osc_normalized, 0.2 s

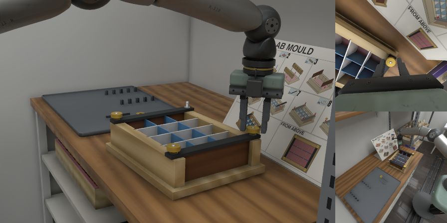R 718 -203 108, 0 0 -100, 67 -74 0, 34. Base. Camera 128 -878 400, 46 84 -29, 88 -48 2

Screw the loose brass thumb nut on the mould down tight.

[0.002, 0.005, 0.001, 0.000, 0.000, 0.008, 1.00, 0.000, 0.000, 0.000]
